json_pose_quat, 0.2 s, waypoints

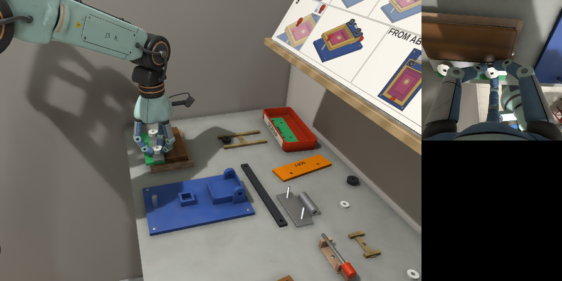R 416 130 47, 0 0 -100, -68 -73 0, 19, tips 0 -17 146, 17 3 145, -13 14 146. Base. Camera 145 -558 523, 45 72 -53, 85 -53 0
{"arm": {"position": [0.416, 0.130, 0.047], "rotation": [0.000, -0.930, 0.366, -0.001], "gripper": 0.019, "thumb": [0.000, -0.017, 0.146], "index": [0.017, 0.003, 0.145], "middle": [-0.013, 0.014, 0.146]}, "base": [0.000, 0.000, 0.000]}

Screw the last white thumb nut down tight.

{"arm": {"position": [0.415, 0.130, 0.048], "rotation": [0.000, -0.929, 0.370, -0.001], "gripper": 0.024, "thumb": [0.000, -0.020, 0.146], "index": [0.020, 0.006, 0.145], "middle": [-0.016, 0.015, 0.146]}}
